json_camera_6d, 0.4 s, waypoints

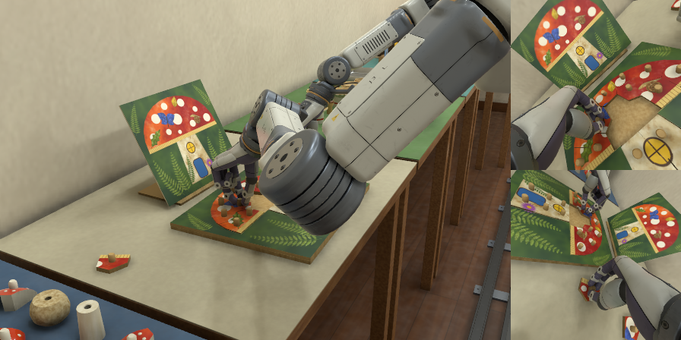R 111 -32 1274, 2 92 38, -86 21 -46, 4, tips 15 36 124, 24 55 126, 6 55 125, -10 41 61, -21 40 56. L -31 56 1052, 3 92 38, 77 22 -60, 3, tips 15 -34 125, 24 -51 126, 6 -55 125, -10 -41 61, -21 -40 56. Base. Camera 483, -2 -92 -38
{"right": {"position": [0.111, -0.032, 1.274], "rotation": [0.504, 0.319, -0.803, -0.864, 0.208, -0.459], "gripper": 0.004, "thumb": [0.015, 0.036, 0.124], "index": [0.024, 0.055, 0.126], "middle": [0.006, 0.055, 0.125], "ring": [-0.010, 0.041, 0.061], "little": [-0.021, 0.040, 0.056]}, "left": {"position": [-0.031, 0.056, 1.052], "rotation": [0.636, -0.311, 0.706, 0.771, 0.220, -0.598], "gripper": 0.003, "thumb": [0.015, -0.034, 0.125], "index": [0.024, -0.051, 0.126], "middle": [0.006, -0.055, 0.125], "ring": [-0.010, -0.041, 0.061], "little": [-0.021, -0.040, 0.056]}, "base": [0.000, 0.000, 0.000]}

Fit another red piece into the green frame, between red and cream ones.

{"right": {"position": [0.107, -0.051, 1.256], "rotation": [0.570, 0.309, -0.762, -0.822, 0.236, -0.519], "gripper": 0.000, "thumb": [0.016, 0.040, 0.123], "index": [0.023, 0.053, 0.125], "middle": [0.006, 0.053, 0.125], "ring": [-0.010, 0.041, 0.060], "little": [-0.021, 0.040, 0.056]}, "left": {"position": [-0.031, 0.056, 1.052], "rotation": [0.636, -0.311, 0.706, 0.771, 0.219, -0.598], "gripper": 0.009, "thumb": [0.015, -0.030, 0.125], "index": [0.025, -0.057, 0.127], "middle": [0.006, -0.060, 0.126], "ring": [-0.010, -0.040, 0.062], "little": [-0.021, -0.040, 0.055]}, "base": [0.000, 0.000, 0.001]}
